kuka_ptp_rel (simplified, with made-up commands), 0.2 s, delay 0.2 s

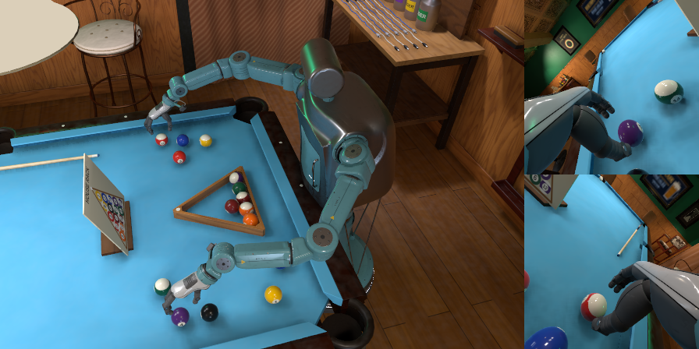R joints 98 53 -102 58 92 -39 7, 671 -459 838, 0 0 -100, 100 0 0, 63, tips 15 8 125, 21 86 126, 4 86 126. L joints 75 49 -62 66 49 -47 31, 705 429 845, 17 3 -99, -97 -17 -17, 64, tips 15 -7 124, 21 -86 125, 4 -86 125. Torso joints 222. Base. Camera 684 1186 2063, -20 -70 -68, -96 27 1

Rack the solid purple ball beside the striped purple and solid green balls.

R: PTP_REL {A1 -0.03, A2 -0.05, A3 0.02, A4 -0.10, A5 0.05, A6 0.00, A7 -0.07}
L: PTP_REL {A1 -0.47, A2 -1.15, A3 -0.15, A4 -1.71, A5 -1.00, A6 1.12, A7 0.20}
L: GRIP(63.9)
